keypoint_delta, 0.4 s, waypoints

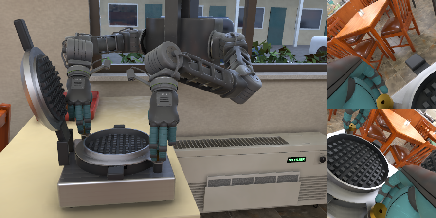R -215 293 771, -1 100 0, 17 0 -99, 30, tips 15 24 125, 24 69 125, 7 69 125, -10 40 64. L -7 292 615, 0 100 0, -5 0 100, 30, tips 15 -24 124, 24 -69 126, 6 -69 125, -10 -42 62. Base. Camera 1261, 1 29 96, 100 -2 0

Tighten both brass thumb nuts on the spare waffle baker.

R500501501484500492517499504t500500500i500500500m500499500r500500501 L500500500486501492516501508t500500500i500500500m500500500r500501504 B500500500
